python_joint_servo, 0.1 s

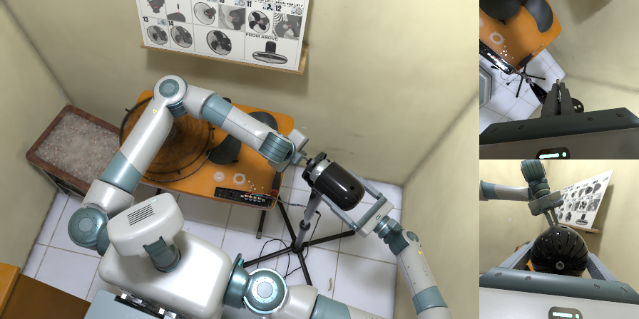R joints 93 93 -120 114 16 48 -126, 480 -346 988, 43 90 4, 90 -43 1, 108. L joints 98 -3 -87 103 -112 85 -7, 549 -207 984, 45 -23 -86, 79 -36 50, 7. Torso joints 626. Base. Camera -102 -276 2259, 40 18 -90, 35 -94 -3
right.servo_j([1.630, 1.627, -2.095, 1.993, 0.271, 0.833, -2.207])
right.gripper.move(0.108)
left.servo_j([1.711, -0.045, -1.526, 1.803, -1.948, 1.477, -0.129])
left.gripper.move(0.007)
torso.move(0.626)
base.move(0.000, 0.000, 0.000)

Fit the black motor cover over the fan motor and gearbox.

right.servo_j([1.626, 1.607, -2.101, 2.001, 0.303, 0.817, -2.240])
right.gripper.move(0.103)
left.servo_j([1.709, -0.044, -1.524, 1.804, -1.949, 1.474, -0.126])
left.gripper.move(0.000)
